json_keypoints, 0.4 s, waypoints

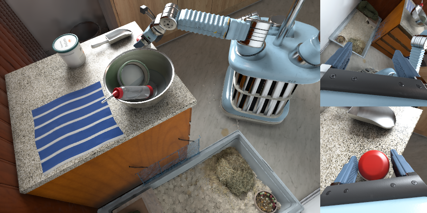R 367 -676 773, -11 -70 -70, -99 16 0, 74. L 357 276 956, 57 -61 -56, -47 -79 39, 94. Camera 1038 -316 1402, -47 -23 -85, -29 95 -10
{"right": {"points": [380.2, -591.8, 857.4, 413.3, -683.3, 772.8, 320.0, -668.3, 772.9]}, "left": {"points": [289.4, 348.7, 1023.1, 330.6, 230.6, 978.5, 383.9, 321.0, 934.0]}}

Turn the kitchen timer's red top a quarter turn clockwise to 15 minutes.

{"right": {"points": [383.2, -569.4, 897.3, 426.8, -662.5, 813.2, 314.2, -644.9, 812.6]}, "left": {"points": [288.3, 349.8, 1022.7, 329.6, 231.6, 978.3, 383.0, 322.0, 933.8]}}
